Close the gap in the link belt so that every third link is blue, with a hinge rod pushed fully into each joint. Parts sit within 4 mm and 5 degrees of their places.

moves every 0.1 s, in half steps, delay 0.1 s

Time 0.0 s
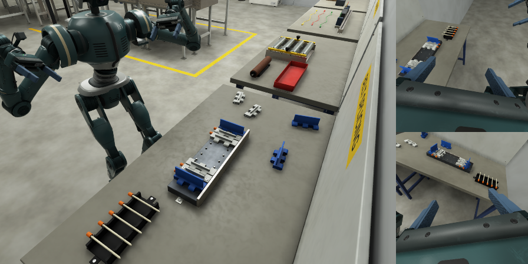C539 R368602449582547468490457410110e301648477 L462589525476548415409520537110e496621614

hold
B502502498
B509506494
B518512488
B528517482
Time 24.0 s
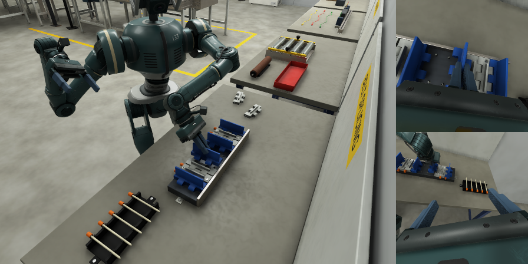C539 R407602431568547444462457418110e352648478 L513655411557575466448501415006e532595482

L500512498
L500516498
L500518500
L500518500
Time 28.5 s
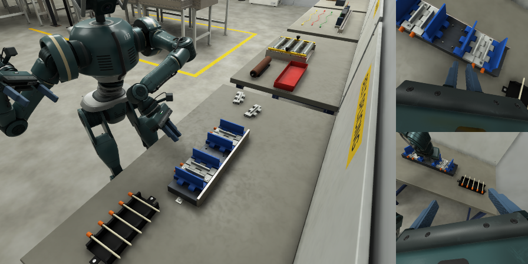C539 R381602412581547464486457411110e316648443 L485648423563575482473500404018e488590495

hold
hold
hold
hold
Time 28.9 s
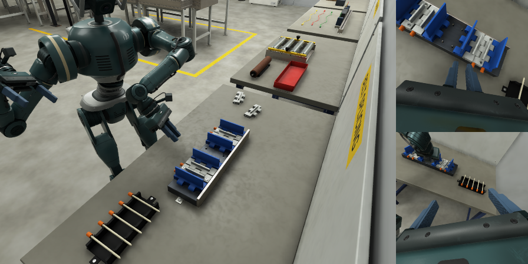C539 R381602411581547465486457411110e315648442 L485648422563576483473500404018e487590495

hold
L509500509500496500510
L521500521500492500500
L543500540500486500500
L559500556500480500500
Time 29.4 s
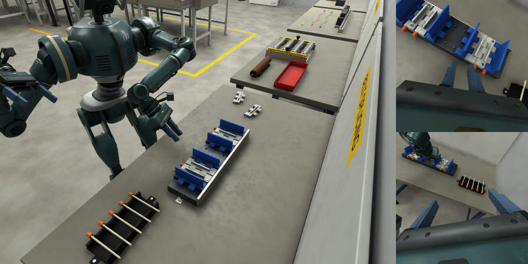C539 R381602411581547465486457411110e315648442 L487648424564575484476500403028e489590496

L573500568500476500500
L578502573500474500500
L583502578500472500500
L581502577500472500500
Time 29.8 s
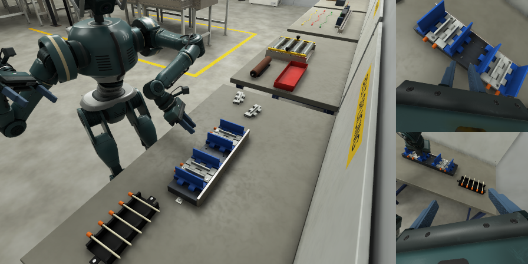C539 R381602411581547465486457411110e315648442 L502648438565575495493500400028e499590506

L581500577502472500500
L581500577502472500500
L581500577500470500500e533496560
L581500577500470500500e529496556
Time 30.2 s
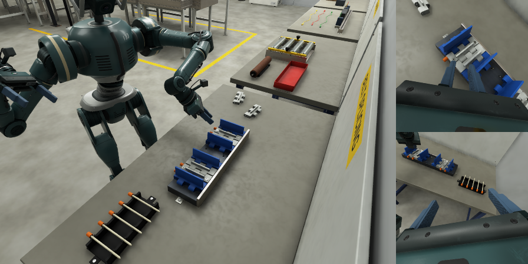C539 R381602411581547465486457411110e315649442 L520649455565576509514500401028e509590518

L578500575500472500500e525494555
L579500577500472500500e523500555
L579500577500472500500e520504554
L579502577502472500500e516504550
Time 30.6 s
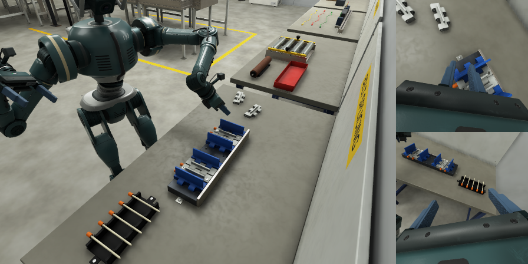C539 R381602411581547465486457411110e315649442 L537649472561576523535500406028e515589531

L576502575500474500500e513504547
L579500577500472500500e511504545
L576500575500472498500e508502537
L577504577500472498500
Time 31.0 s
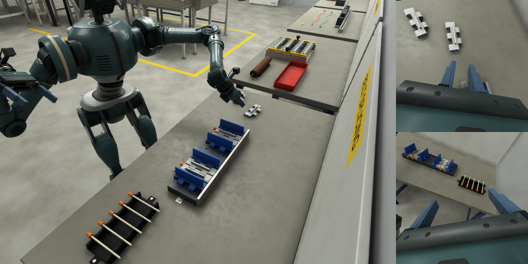C539 R381602411581547465486457411110e315648442 L555649488555576535554500416028e518590541

L574516574500472500500
L567534571500472500500
L551554557502476500500
L537564543502482500500
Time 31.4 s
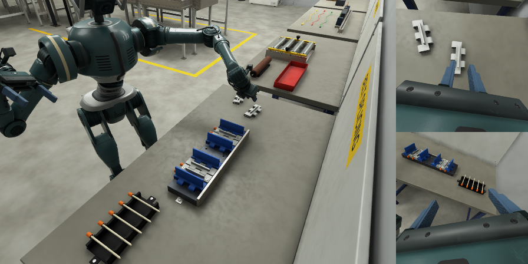C539 R381602411581547465486457411110e315648442 L571653505546576546571500429028e519593547

L520552525500488500500
L510534513
L503516504500498498500
hold
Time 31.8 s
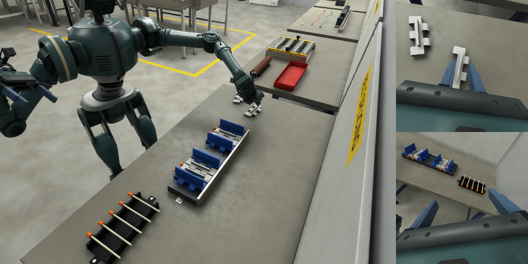C539 R381602411581547465486457411110e315648442 L576664511541576551577500437028e519599546

L500500500
hold
hold
L501508504
L503518508
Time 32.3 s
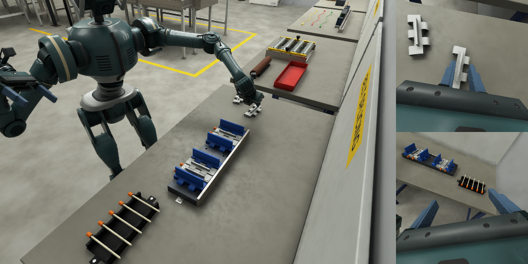C539 R381602411581547465486457411110e315648442 L576665511542575551578500437028e519600546

L506526511
L508530511500498500500
L508528511
L505520505500500500472
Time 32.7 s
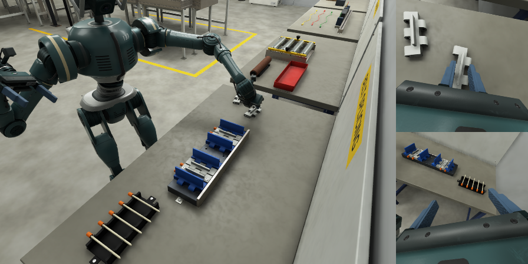C539 R381602411581547465486457411110e315648442 L577669514541575551578500437028e519602546

L503512504
hold
hold
L500500500
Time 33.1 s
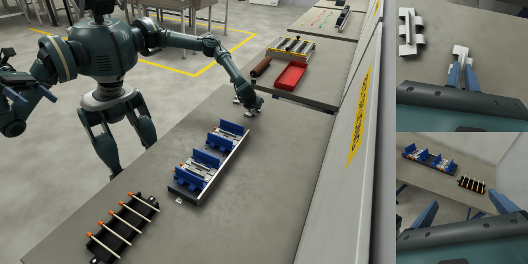C539 R381602411581547465486457411110e315648442 L578672515541575551578500437009e519603545

hold
hold
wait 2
L500488500498502500500
L500472500498506500500
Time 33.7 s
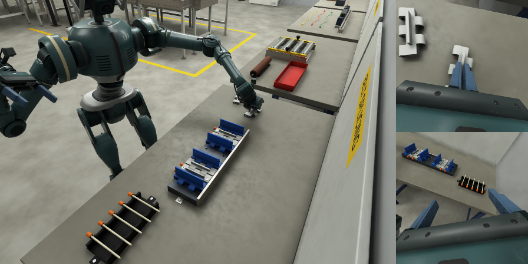C539 R381602411581547465486457411110e315648442 L578672514542575551578500437005e519603546

L502448500500510500500
L502428498502512500500
L504416497500514500500
L502414498500516500500e501456532
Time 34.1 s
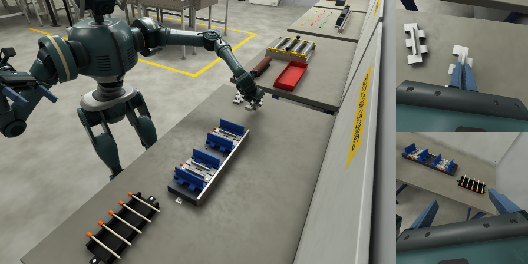C539 R381602411581547465486457411110e315648442 L578660514545575548573500431005e520598550

L494416489500520500500e500452524
L486424472502524500500e496460517
L472448448502530500500
L456476426500534500500
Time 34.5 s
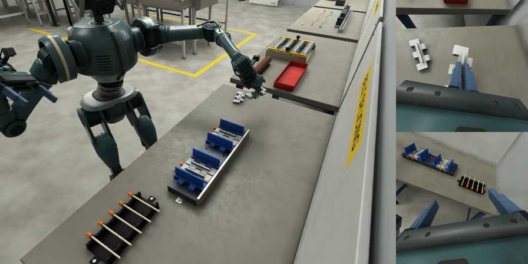C539 R381603411581547465486457411110e315649442 L575642508554575538558500418005e520588556

L448494415500536500500
L448498411500536500500
L446500409500538500500
L444500409500538500500
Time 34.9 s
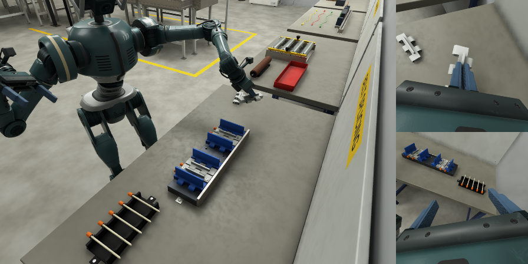C539 R381602411581547465486457411110e315648442 L565641491561575524537500407005e519587552

L444500411500536500500e494492460
L446500411500536500500e492488459
L444500409500536500500
L444500411498536500500
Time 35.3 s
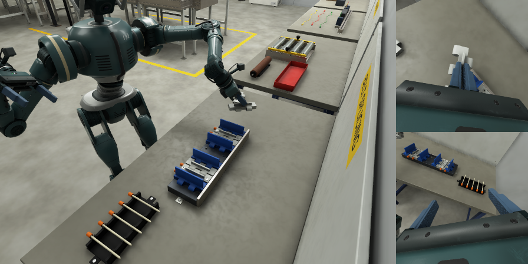C539 R381602411581547465486457411110e315648442 L553641472566575506509500400005e518585543

L444500409498538500500
L444500411500538500500
L442500412500536500500
L442500412500536500500
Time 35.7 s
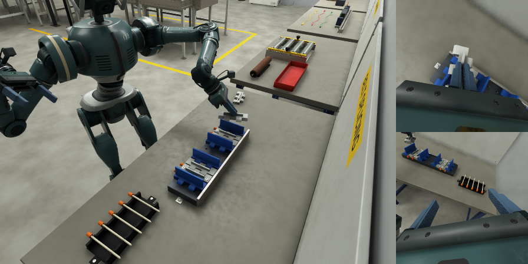C539 R381602411581547465486457411110e315648442 L539641450564575486478500402005e514586530

L440500410500536500500e478498451
L442502414500536500500e479502455
L450514425498532500500e482512460
L461530441498526500500e485516468
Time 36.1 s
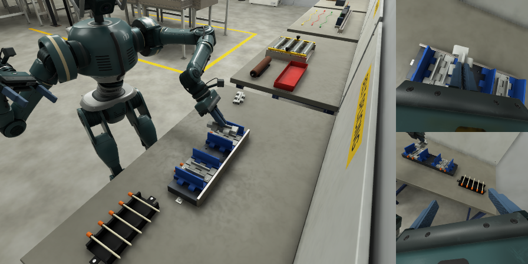C539 R381602411581547465486457411110e315648442 L527642433559575471456500410005e511586522

L476534465500514500500
L490528485500506500500
L500516498
hold
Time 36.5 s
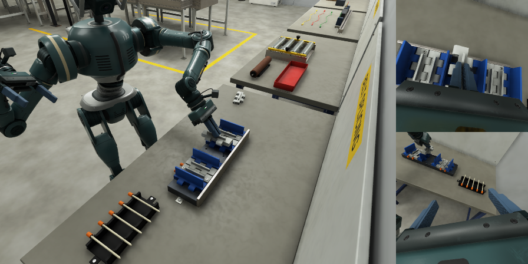C539 R381602411581547465486457411110e315648442 L523648427556575465448500415005e508590517

L500500502
hold
L498502500
L498512502
L496524503
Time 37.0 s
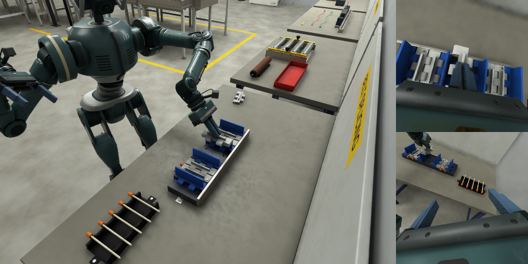C539 R381602411581547465486457411110e315648442 L523649427556575465448500415005e508590517

L498540502
L498548500
L500544500
L500536500
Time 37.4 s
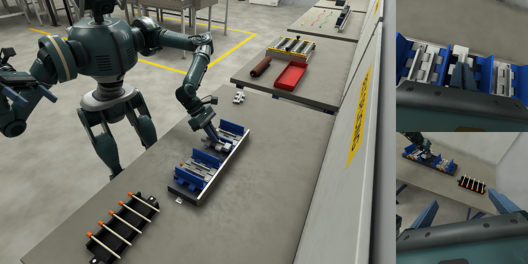C539 R381602411581547465486457411110e315648442 L523658428556575465448500415005e508595516

L500530500
L500524500
L500520500
L500516500
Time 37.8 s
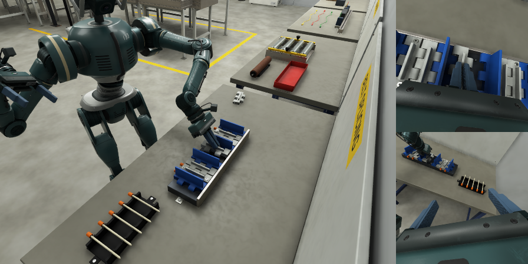C539 R381602411581547465486457411110e315648442 L523664428556575465448500415005e507598515

L500508500
hold
hold
L500504500500500500513
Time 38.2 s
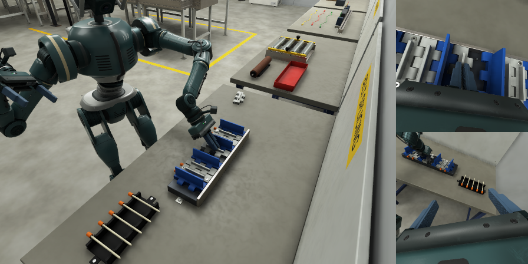C539 R381602411581547465486457411110e315648442 L523665428556575465448500415005e507599515

hold
hold
hold
L498492500
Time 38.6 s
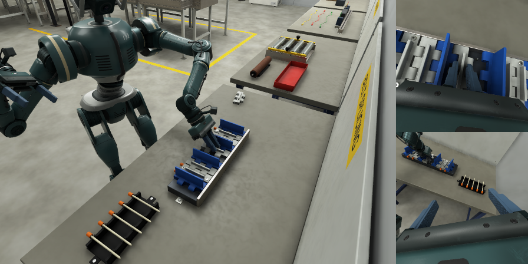C539 R381602411581547465486457411110e315648442 L523666428556575465448500415018e507599515

L496482503
L493460507
L487434510500498500500e505458509
L492428528500492500510e509450517
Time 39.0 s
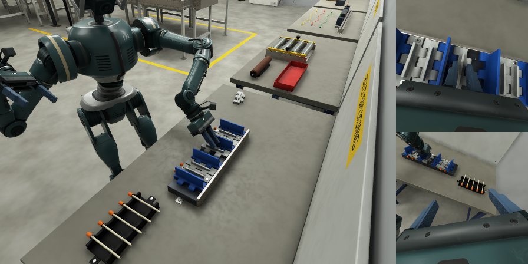C539 R381602411581547465486457411110e315648442 L521660429556575465448500415018e508597516

L507442556500480500500e515460530
L522466576500470502500
L531486584500464502500
L533498586500462502500
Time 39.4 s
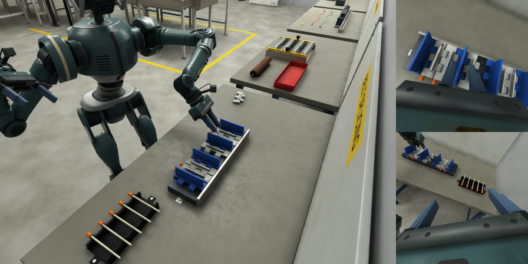C539 R381602411581547465486457411110e315649442 L524649441561575475463499407028e511588523

L535502586500462502500
L535502584502462502500
L533502584502464502500
L533502586500464502500
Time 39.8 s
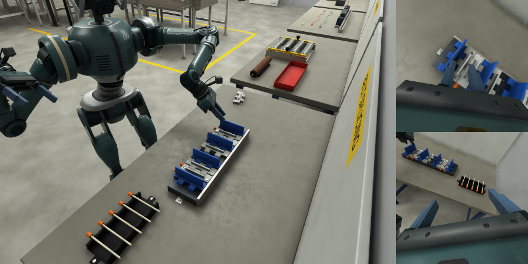C539 R381602411581547465486457411110e315648442 L531649460564576493490500400028e515588532

L533500586500462500500e510494541
L533500586500462500500
L533500584500462502500
L531502586500462502500
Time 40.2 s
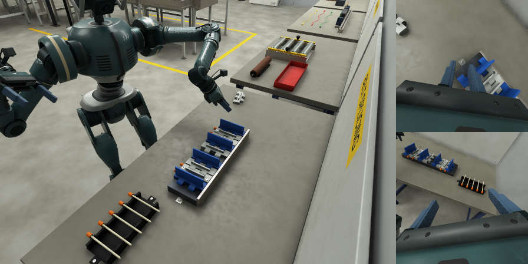C539 R381602411581547465486457411110e315648442 L539649478563577511518499402028e518588542

L531502586500462502500
L531502584500464502500
L531500584500464500500
L529500585500462500500
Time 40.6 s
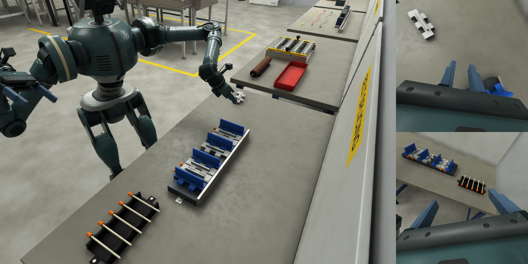C539 R381602411581547465486457411110e315648442 L545649497557578527544499410028e520589553

L529500585500462502500e499496545
L529500585500464502500e497496547
L529500583500464500500
L529502583500462500500
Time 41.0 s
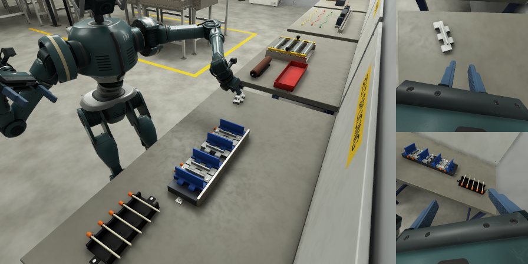C539 R381602411581547465486457411110e315649442 L552649515546578542567499426028e520589563

L529502583500462502500
L529508583500464502500
L527522581500464500500
L523540573500466500500
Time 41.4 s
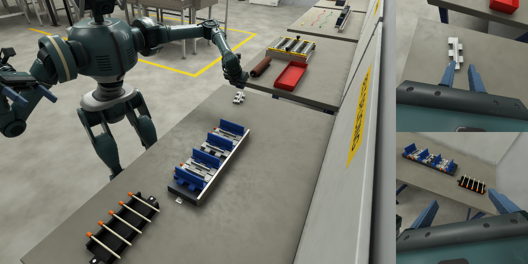C539 R381602411581547465486457411110e315648442 L558651533532578553586500448028e519591573

L519558558498472500500
L512558541500480500500
L506544523500488500500
L502524510
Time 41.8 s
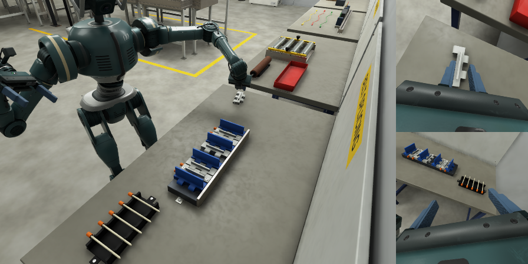C539 R381602411581547465486457411110e315648442 L562663545521579558594500466028e518596576

L500510502
L500502500500500500500
hold
hold
L500508502
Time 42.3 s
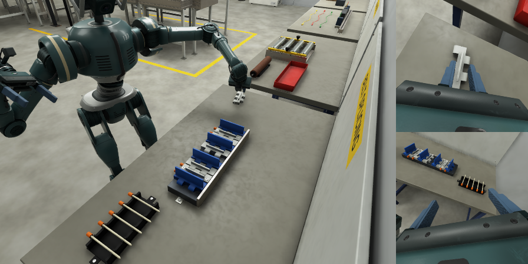C539 R381602411581547465486457411110e315648442 L562664546521579558594500467028e518597576

L501520506
L503530510
L504532512
L503528510
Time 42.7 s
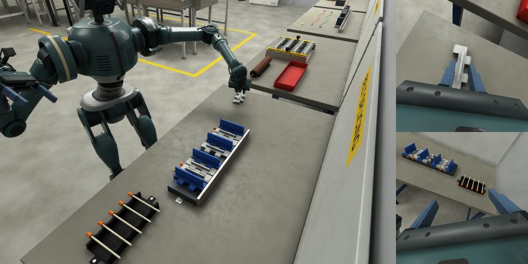C539 R381602411581547465486457411110e315648442 L562669547521579558594500467028e518599576

L501522508500500500472e503500493
L501512504e501496496
L500504500
hold
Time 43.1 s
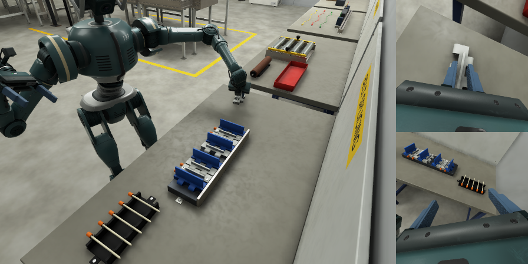C539 R381602411581547465486457411110e315648442 L563673549520579558594500467017e518599576

hold
hold
hold
hold
L502488500500502500500
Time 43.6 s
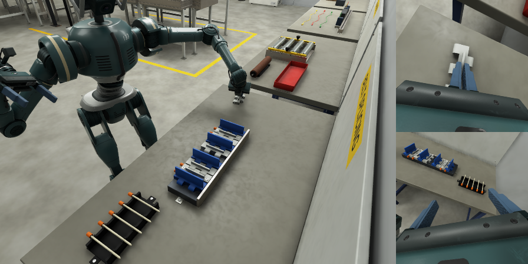C539 R381602411581547465486457411110e315648442 L563673548521579558594500467005e518599576

L502470500500504500500
L502444500500510500500
L502424502500514500500
L502412502500516500500
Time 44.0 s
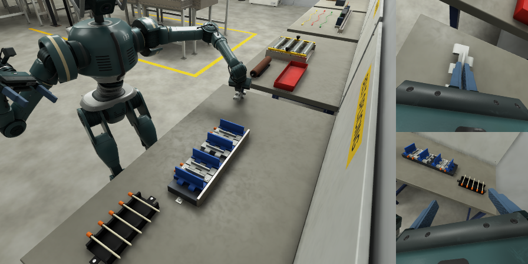C539 R381602411581547465486457411110e315648442 L563664548524579557592500461005e517597578

L500410498500516500500
L495416481502522500500
L489426457502528500500
L479454428502534500500
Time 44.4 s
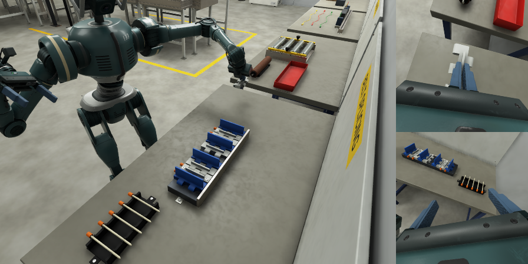C539 R381602411581547465486457411110e315648442 L563646545532579552585500448005e515592584

L470482408500536500500e512484460
L466498396500538500500e514484447
L465500392500538500500e514488443
L465502390500538500500e512490435
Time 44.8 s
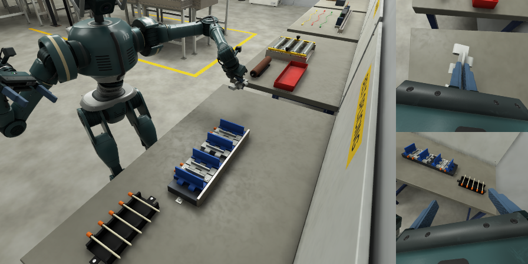C539 R381602411581547465486457411110e315648442 L556642525546579542568500426005e518589577

L463502392500538500500
L463500392500538500500
L463500392498538500500
L463500392498538500500
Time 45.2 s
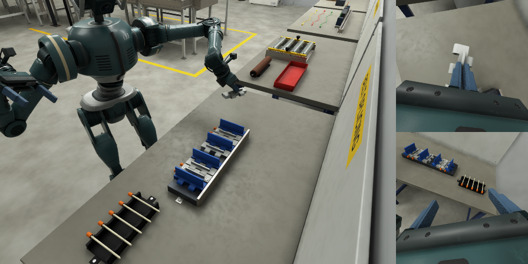C539 R381602411581547465486457411110e315648442 L547642499557579525541500409005e520587558

L463500392500538500500e496488432
L461500393500538500500
L461498391500538500500
L461500391498540500500
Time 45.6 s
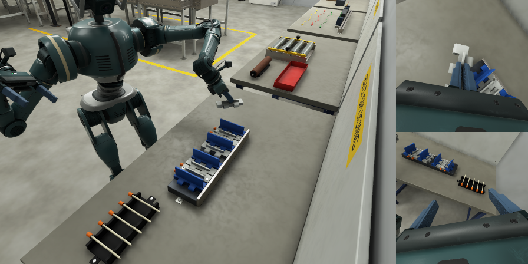C539 R381602411581547465486457411110e315648442 L539642478561579511517500401005e519585547

L461500393498540500500
L461500393500538500500
L459498391500538500500
L459500391500538500500
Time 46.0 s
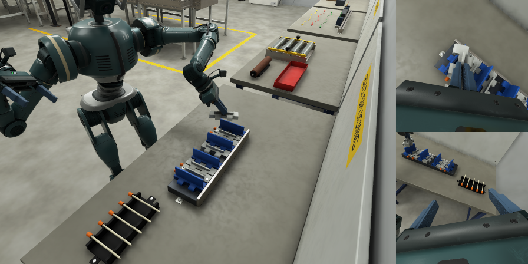C539 R381602411581547465486457411110e315648442 L531642454561579493488500401005e515586532

L459500393500538500500e470500438
L459500393498538500500
L460504397498538500500
L467524416498530500500
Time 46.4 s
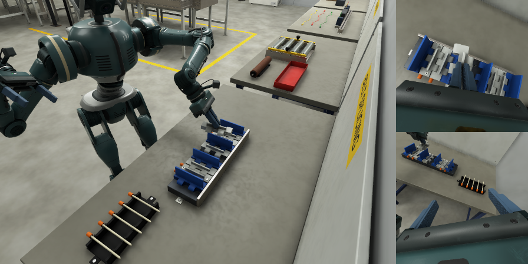C539 R381602411581547465486457411110e315648442 L522642431556579476460500408005e508587518

L477546441500522500500
L489562469500512500500
L498564490
L500552500
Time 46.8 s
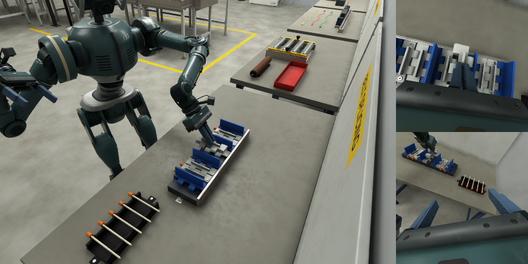C539 R381602411581547465486457411110e315648442 L517652420552579468448500415005e503593509

L500536500
L500518500
hold
hold
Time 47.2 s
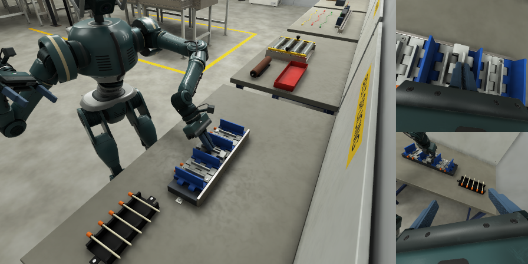C539 R381602411581547465486457411110e315648442 L517659420552579468448500415005e502597508

L500500502
hold
L502502500
L502506500
L502510500
L502512500
L500516500
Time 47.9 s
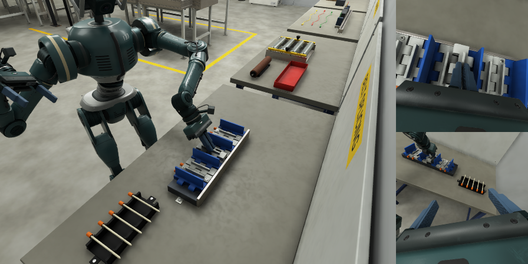C539 R381602411581547465486457411110e315648442 L518661420552579468448500415005e502599508

L500520500
L500520500
L500518500
L500512500
